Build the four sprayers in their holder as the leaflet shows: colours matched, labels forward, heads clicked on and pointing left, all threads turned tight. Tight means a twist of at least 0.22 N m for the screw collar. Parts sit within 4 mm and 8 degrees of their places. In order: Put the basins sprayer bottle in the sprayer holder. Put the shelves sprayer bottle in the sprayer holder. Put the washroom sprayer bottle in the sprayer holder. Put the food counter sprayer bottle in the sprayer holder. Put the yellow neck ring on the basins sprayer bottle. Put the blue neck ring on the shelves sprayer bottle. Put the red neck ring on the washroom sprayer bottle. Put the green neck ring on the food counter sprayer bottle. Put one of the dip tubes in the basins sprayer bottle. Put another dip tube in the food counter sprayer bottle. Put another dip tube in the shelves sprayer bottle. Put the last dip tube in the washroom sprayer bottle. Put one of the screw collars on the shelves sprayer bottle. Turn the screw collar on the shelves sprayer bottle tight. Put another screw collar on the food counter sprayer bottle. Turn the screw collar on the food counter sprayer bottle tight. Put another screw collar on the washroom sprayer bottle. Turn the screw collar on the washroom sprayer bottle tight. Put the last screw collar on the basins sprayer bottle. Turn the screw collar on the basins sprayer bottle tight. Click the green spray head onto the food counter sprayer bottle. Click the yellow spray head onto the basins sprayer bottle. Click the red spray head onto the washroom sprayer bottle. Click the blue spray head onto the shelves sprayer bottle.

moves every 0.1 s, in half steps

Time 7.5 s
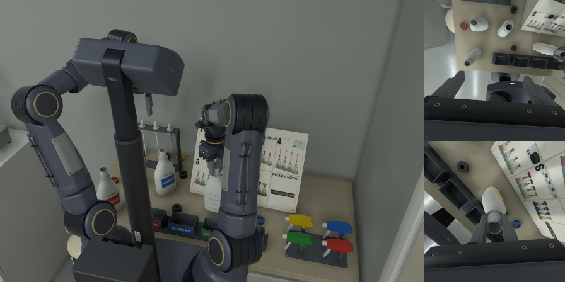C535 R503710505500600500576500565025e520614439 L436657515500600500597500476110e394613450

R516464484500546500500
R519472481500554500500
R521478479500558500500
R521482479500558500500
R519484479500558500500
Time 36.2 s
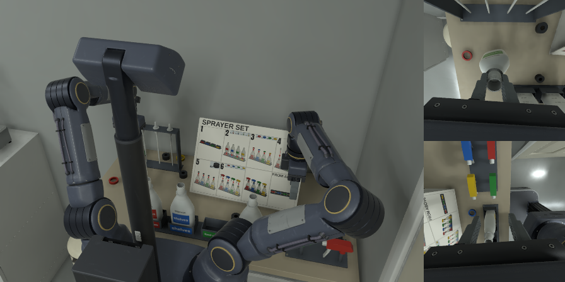C535 R559692459500600500480500402052e567633380 L425710545500600500594500465025e403621476

L551476467500552500500
L556482464500556498500
L556484462500558498500
L556486460500558500500
L556488462500556500500
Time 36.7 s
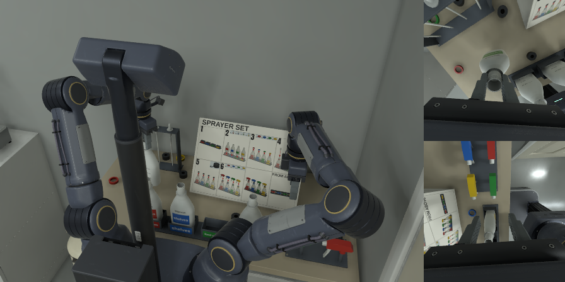C535 R559692459500600500480500402052e567633380 L440705536500600501563501422025e404618472

L556490462498558500500
L556488462498558500500
L554488460500558500500
R498498498 L554490460500556498500
L554488461500558498500
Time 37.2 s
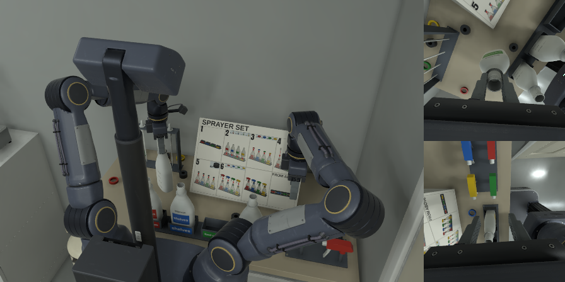C535 R559692459500600500480500402052e567633381 L456702525500600500513500401025e406617471

L554490461500558500500
L556490462500556500500
L556490464500556498500
L556490464500558498500
L556490466500558500500
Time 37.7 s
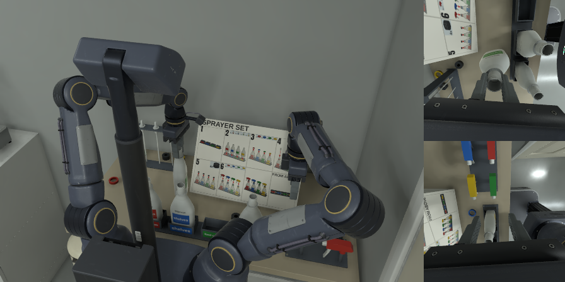C535 R559692459500600500480500402052e567633380 L472700516501600500458500409025e410618473

L556490466500558500500
L555492468500556500500
L551492467500556498500
L550492465500558498500
L546494462500558500500
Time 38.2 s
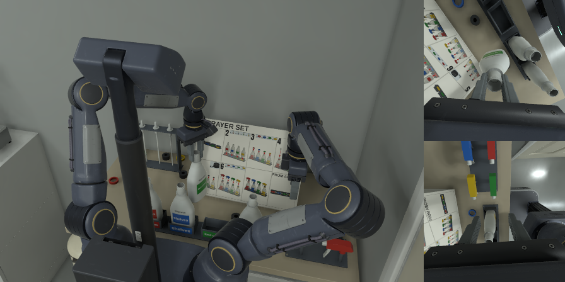C535 R559692459500600500480500402052e567633380 L487698507501600500416500445025e417620477

L544496462500556500500
L540494461500556498500
L535494457500558498500
L527496453500558500500
L522498449500558500500
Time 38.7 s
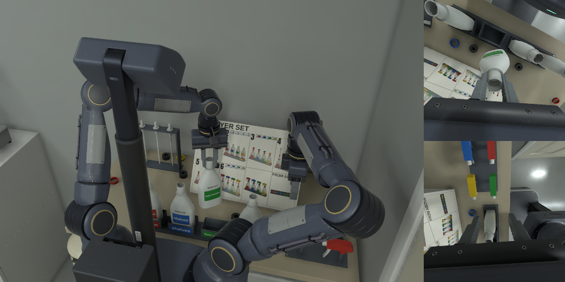C535 R560692459500600500480500402052e567633380 L498697496500600500400500498025e423622479

L518500448498554500500
L514502449498552500500
L509504453500548500500
L504506458500540498500
L503510466500532498500
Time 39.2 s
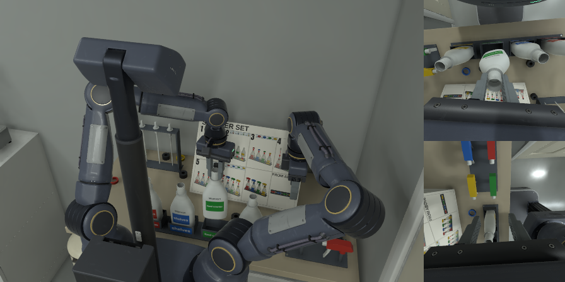C535 R560692459500600500480500402052e567633381 L503698483500600500410500543025e426622480

L500514474500524500500
L499516480500516500500
L498516488500508500500
hold
L496502499
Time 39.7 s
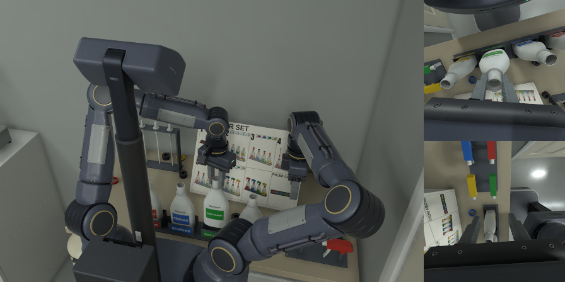C535 R560692459500600500480500402052e567633381 L503702479500600500417500555025e427623481

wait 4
L496498497
hold
hold
L498508502
L497516504500502500500
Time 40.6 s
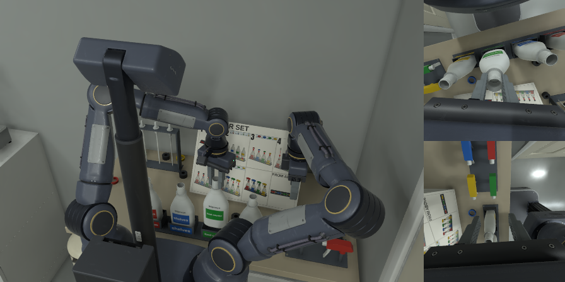C535 R560692459500600500480500402052e567633381 L503703479500600500417500555025e427623481

L498522502
L498526500
L496530497
L498532498
L496530497
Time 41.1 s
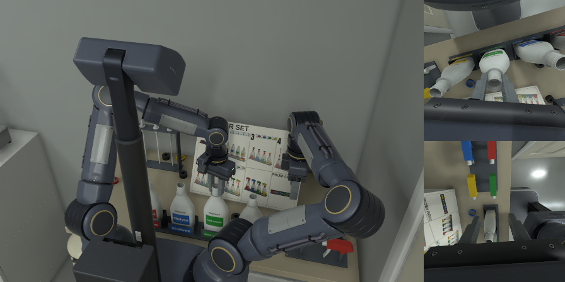C535 R560692459500600500480500402052e567633381 L503712479500600499417500556025e430625483

L496526497
L496520497
L498512500
hold
L498500498
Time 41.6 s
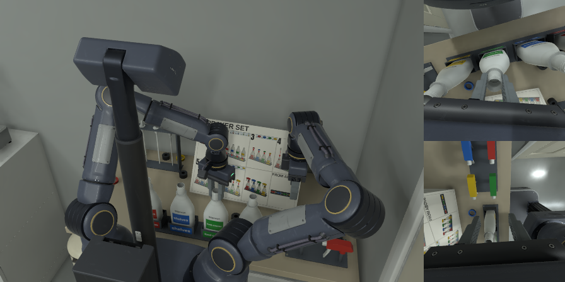C535 R560692459500600500480500402052e567633380 L503716479500600500417500556025e431627484

hold
hold
L498498500500500500527
hold
hold
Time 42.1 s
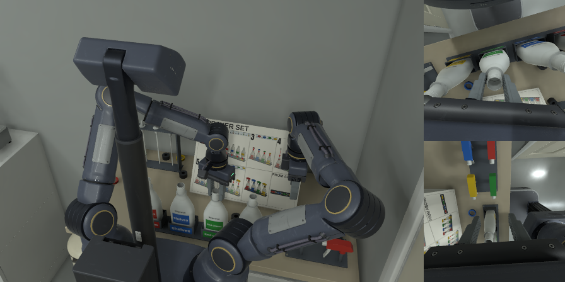C535 R560692459500600500480500402052e567633381 L503716479500600500417500556039e431627484

hold
hold
hold
L496496497
L496482497
L498466500
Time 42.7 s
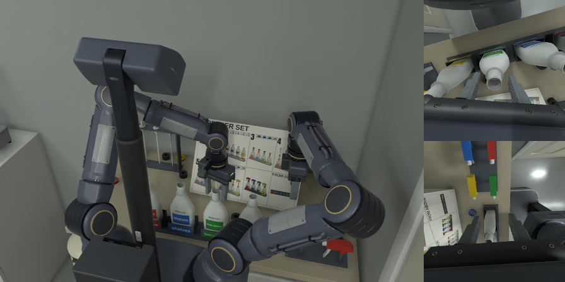C535 R560692459500600500480500402052e567633381 L503714479500600500417500556052e430626484

L496452501500496500500
L493446505498490500500
L485454518496476501500
L475470531493460505500
L470480540489450504500
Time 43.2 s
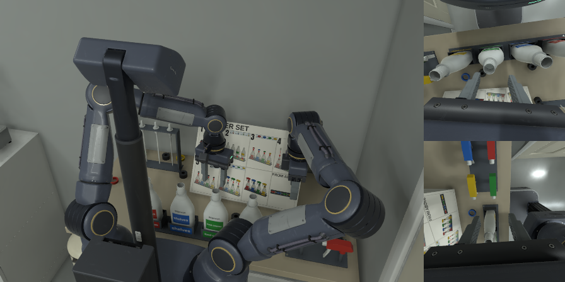C535 R560692458500600500480500402052e567633381 L500702483499600496408500540052e426623481

L467486546487444504500
L467490546488442502500
L467492544490442501500
L467494546490442501500
L469494546488444498500
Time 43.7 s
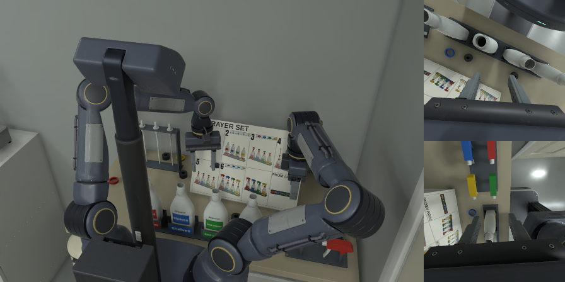C535 R559692459500600500480500402052e567633380 L492700496502599485401500486052e418623482

L471494546488442496500
L471494546488444496500
L471494548489442494500
L471494548491442493500
L471494548491442493500
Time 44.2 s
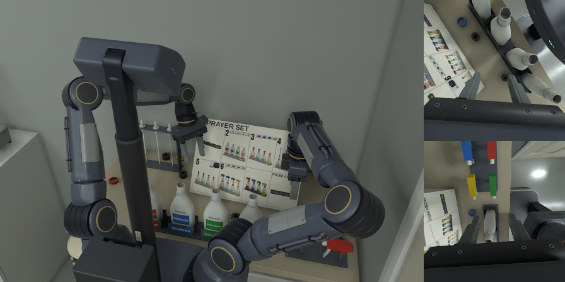C535 R559692459500600500480500402052e567633380 L484699510518596479423500436052e410623481

L473494549491442493500
L474494551493444491500
L474494553496442489500
L472496552496442489500
L470496552496442489500
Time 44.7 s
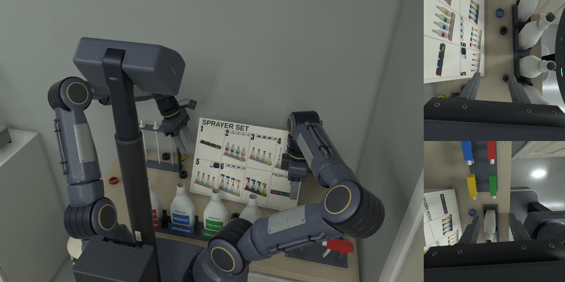C535 R559692459500600500480500402052e567633380 L477697524536593488469500405052e403622478

L472496552498444488500
L471496556500442488500
L471496556502442488500
L471496556504444488500
L469494556504442488500
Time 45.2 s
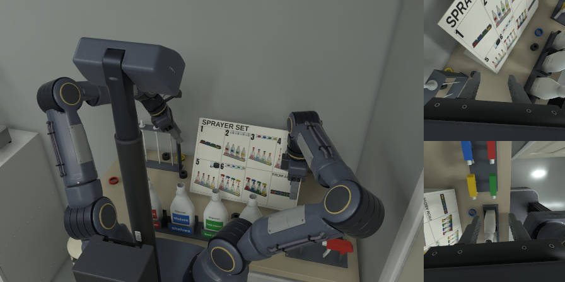C535 R559692459500600500480500402052e567633380 L470697540547588511522500403052e399620473

L467496558504442488500
L465496558506442489500
L465496558508444489500
L465496560509442491500
L467500560509442493500
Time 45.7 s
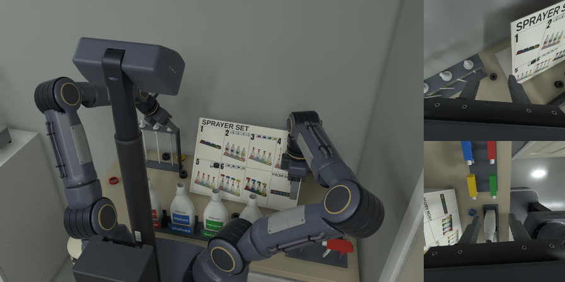C535 R559692459500600500480500402052e567633380 L460696556541581541571500429052e400618470

L471504556509448493500
L474508553509454495500
L484512542507468497500
L494514529504482499500
L498510514
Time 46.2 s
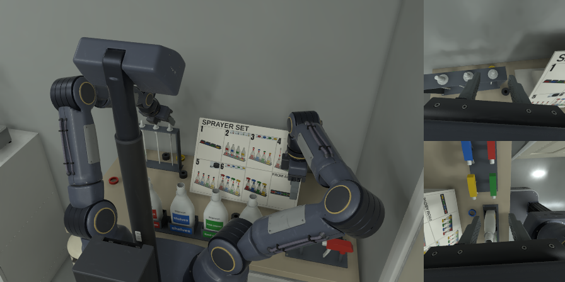C535 R559692459500600500480500402052e567633380 L455699569527577558591500458052e409618472

L500502502502498500500
hold
hold
L503514508
L507528519
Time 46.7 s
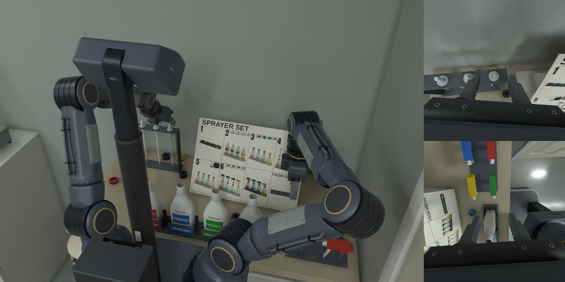C535 R559692458500600500480500402052e567633380 L456700571526576559591500459052e411618474

L509532524
L507526521
L504514511
hold
hold
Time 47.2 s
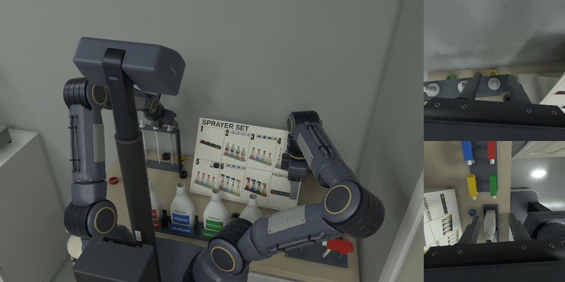C535 R559692459500600500480500402052e567633380 L458706575526577559591500459052e414622479

hold
L498500498500500500460
L498500498500500500460
L498498498500500500460
hold
L498498500500500500462
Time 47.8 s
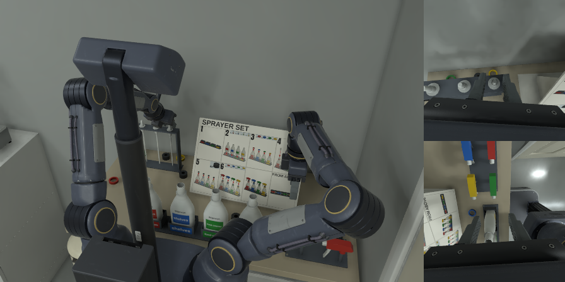C535 R559692459500600500480500402052e567633380 L458706575526577559591500459024e414621479

hold
hold
hold
L498496498
L498482498
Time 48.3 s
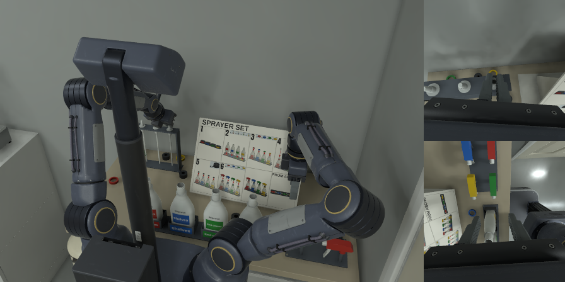C535 R559692459500600500480500402052e567633380 L458706575526577559591500459008e414622479

L498464498
L498438498
L500420498
L498406498
L498404498
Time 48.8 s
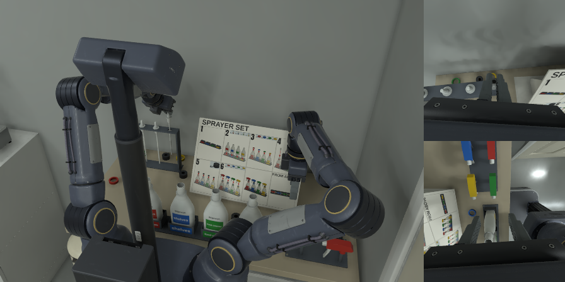C535 R559692459500600500480500402052e567633380 L458688575526577559591500459008e411618473

L498404500
L500404500
L500406500
L498410498
L497424493
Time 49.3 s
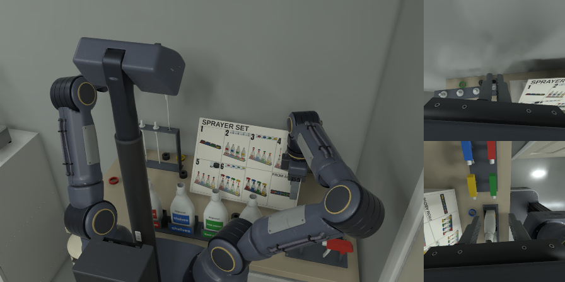C535 R559692459500600500480500402052e567633380 L458663575526577559591500459008e410616469

L498446488500502500500
L498476471500504500500
L500504458500504500500
L505532450500506500500
L511554451500510500500
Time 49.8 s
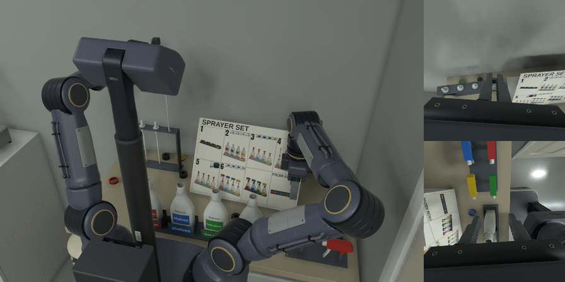C535 R559692458500600500480500402052e567633380 L459659567528577558590500456008e406614463

L521578467500510500500
L529594480500510500500
L532600487500510500500
L530596488500510498500
L524584491500510498500
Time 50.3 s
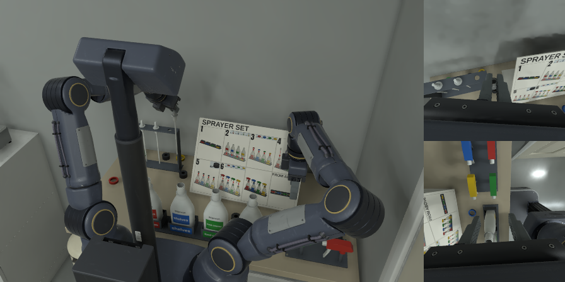C535 R559692459500600500480500402052e567633381 L466684562534577555585500447008e407615466

L519574493500508500500
L513560494
L509548495500502500500
L503534496
L500526498
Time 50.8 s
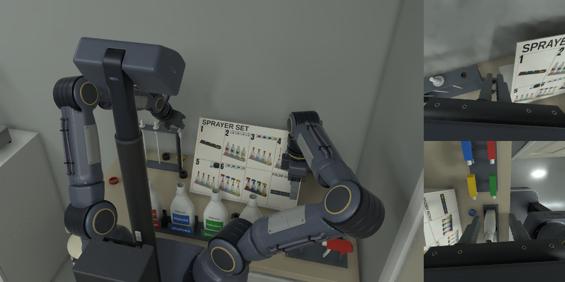C535 R559692459500600500480500402052e567633380 L470700561536577553583500444008e411617472

L498512498
hold
hold
hold
L498498500
L498502500
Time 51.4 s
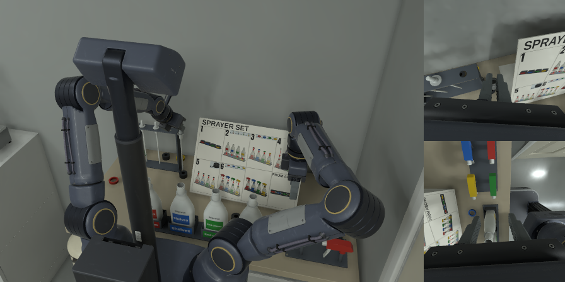C535 R559692459500600500480500402052e567633380 L470701561536577553583500444008e411618472

L500508500
L500510500
L500510500
L498510500
L498510500
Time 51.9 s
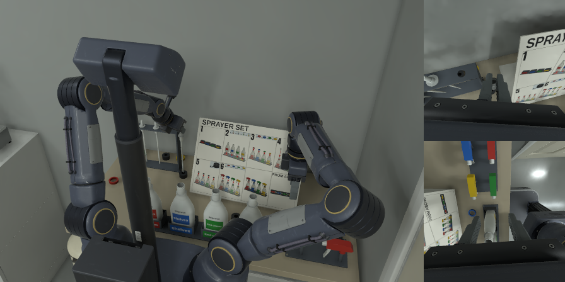C535 R559692459500600500480500402052e567633380 L471704561536577553583500444008e412618474

L498510498
L498510498
L498510498
L498510498
L498508498
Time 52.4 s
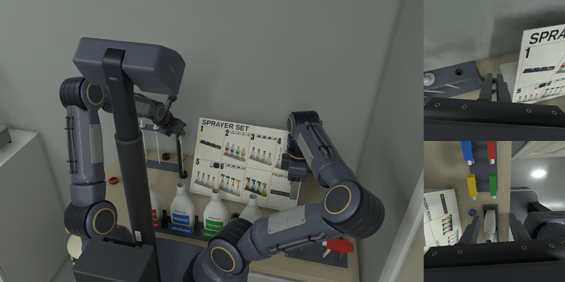C535 R559692459500600500480500402052e567633380 L471708561536577553583500444008e413619475

L498504498
hold
hold
L491500493
L481500489
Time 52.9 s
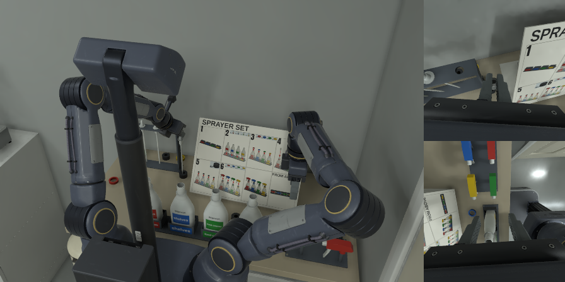C535 R559692459500600500480500402052e567633380 L469708560536577553583500444008e413619475

L470498485
L462498486
L451498487
L445498488
L445500486
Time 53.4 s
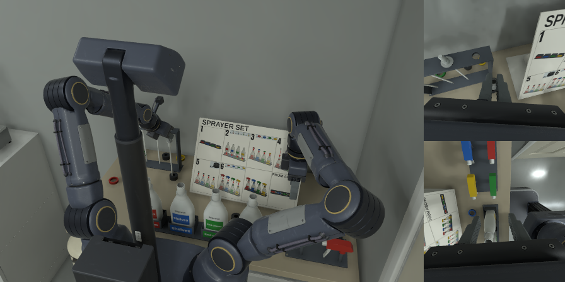C535 R559692459500600500480500402052e567633380 L458708557536576553583500444008e404618471

L447500488
L453498491
L459498492
L472494496
L484490498
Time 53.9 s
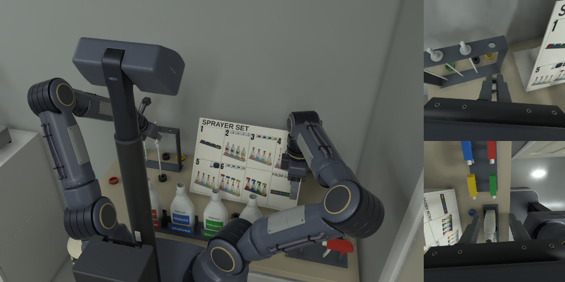C535 R559692459500600500480500402052e567633380 L448708555536577553583500444008e396618468

L492480499
L498470498
L500470498
L500478498
L500488498
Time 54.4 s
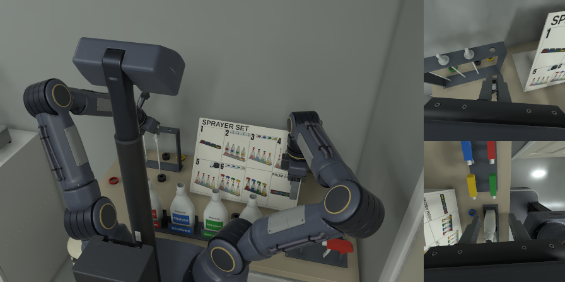C535 R559692459500600500480500402052e567633381 L447701555536577553583500444008e395617464

hold
hold
L498482502
L499460504
L503430507
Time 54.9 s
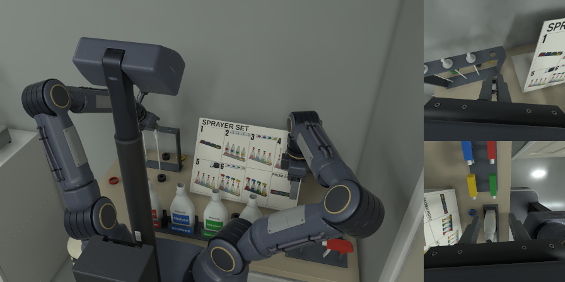C535 R559692459500600500480500402052e567633381 L448696556536577553583500444008e395616463

L506408511
L508392515
L509384520
L514384528
L520390539
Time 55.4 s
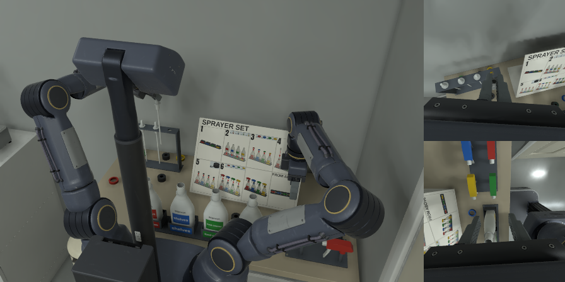C535 R559692459500600500480500402052e567633381 L451665562536577553583500444008e396615460

L524410554
L527432565
L529462567
L527494563
L526526556
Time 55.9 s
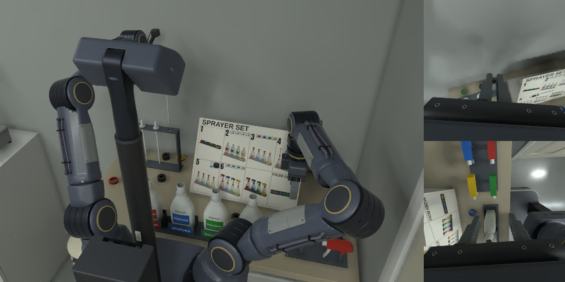C535 R559692459500600500480500402052e567633380 L459654580536577553583500444008e406620476

L523556548
L518586539
L516606531
L513612520
L510610514
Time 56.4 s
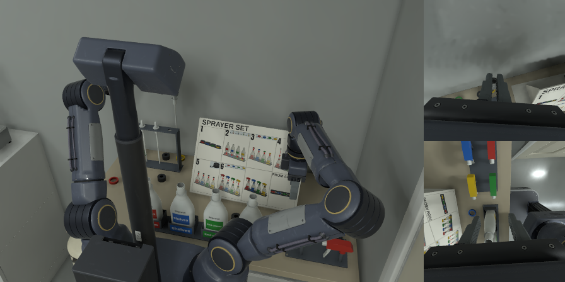C535 R559692459500600500480500402052e567633380 L464681589536577553583500444008e410627486

L507594507
L506582503
L502568502
L502554500
L500538498
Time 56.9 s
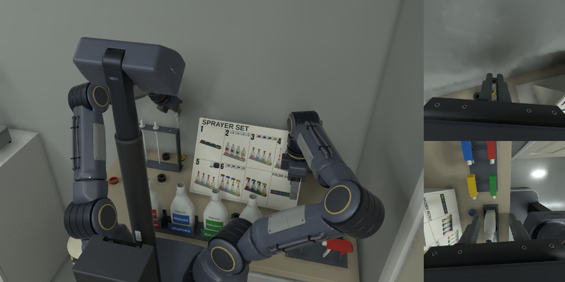C535 R559692459500600500480500402052e567633380 L465701591536577553583500444008e411632492

L498526498
L498512498
hold
hold
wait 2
L500508502
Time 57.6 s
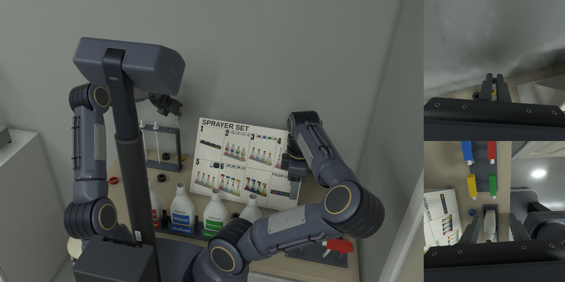C535 R559692459500600500480500402052e567633380 L465703591536577553583500444008e411633493

L502520502
L504524499
L509518493
L520508487
L530502478
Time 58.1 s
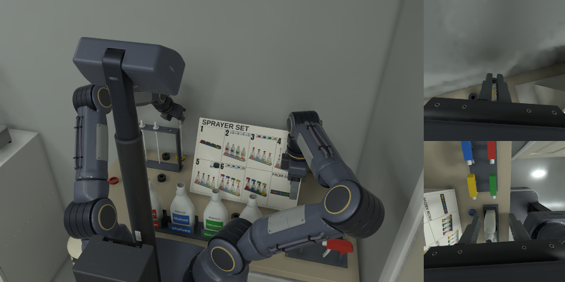C535 R559692459500600500480500402052e567633380 L469708589536577553583500444008e413634494

L539498471
L541498468
L536498463
L522498459
L507498453
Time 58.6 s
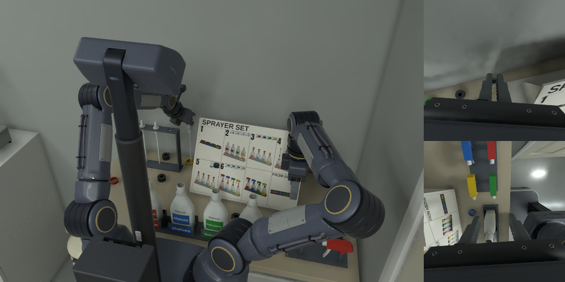C535 R559692459500600500480500402052e567633380 L478708580536577553583500444008e419630490

L496498445
L486498441
L482498441
L482500443
L480500442
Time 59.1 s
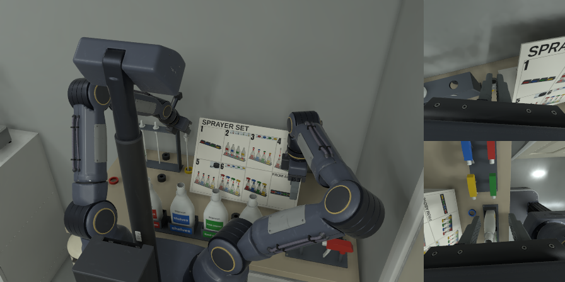C535 R559692459500600500480500402052e567633380 L475708564536576554583500444008e417622480

L471498447
L464498454
L462500456
L464500458
L469498465
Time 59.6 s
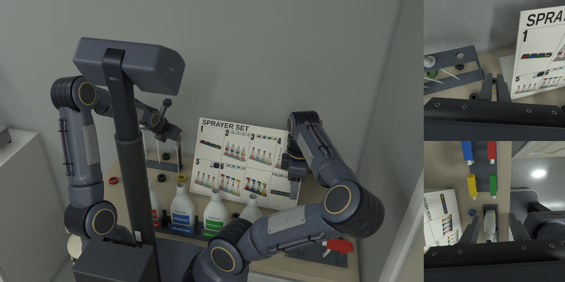C535 R559692459500600500480500402052e567633380 L466708552536576554583500444008e410616470

L477496474
L490490488
L502482502
L505478505
L502476502
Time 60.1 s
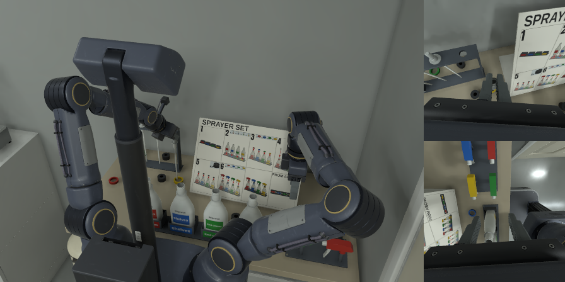C535 R559692459500600500480500402052e567633381 L465705551536577553583500444008e407615467

L500484500
hold
hold
hold
L490484502
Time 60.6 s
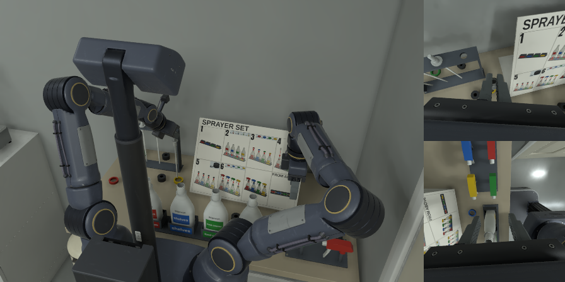C535 R559692459500600500480500402052e567633381 L465703551536577553583500444008e407615466

L481464505500498500500
L470438512500496500500
L459418518500494500500
L452404523500492500500
L447394529500492500500
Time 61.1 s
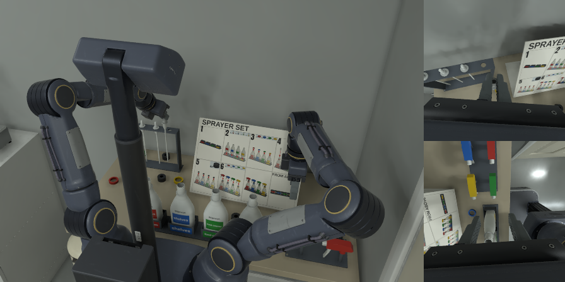C535 R559692458500600500480500402052e567633380 L455683556533577555586500448008e400614459

L447396533500490500500
L446394540500490498500
L448402551500490500500
L448410563500488500500
L453428574500486500500
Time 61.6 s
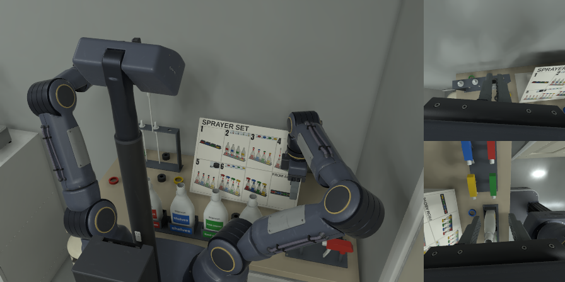C535 R559692459500600500480500402052e567633381 L441656570528577557590500457008e399614461

L460448579502486500500
L466478580502488500500
L471508575502488500500
L470542566502490500500
L469568558502490500500
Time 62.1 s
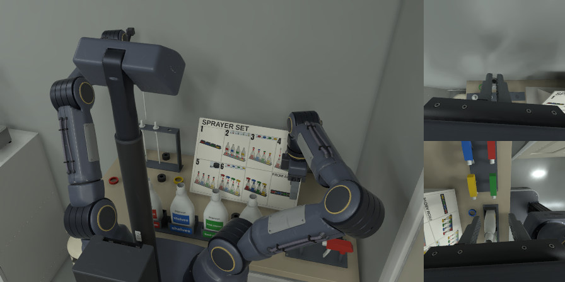C535 R559692459500600500480500402052e567633380 L432658591521577560594500467008e406621478

L467594546502490500500
L467608534502492498500
L467606521502494498500
L469606516500494500500
L474596510
